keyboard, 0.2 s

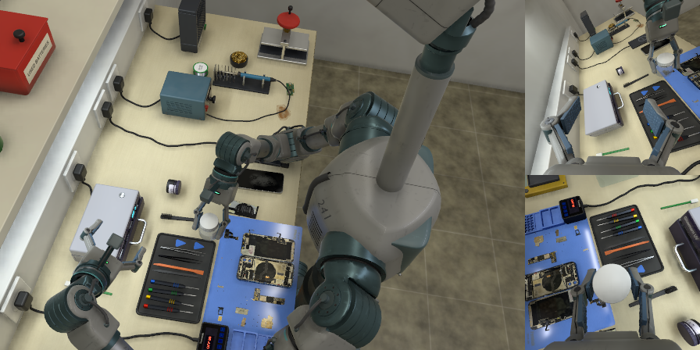R -43 1059 541, -24 78 -57, -92 0 39, 51. L -224 933 448, 17 47 86, 84 38 -38, 96. Camera 1165, 7 83 56, 100 -9 0

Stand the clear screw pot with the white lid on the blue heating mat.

R> a2 r2 w2 x10
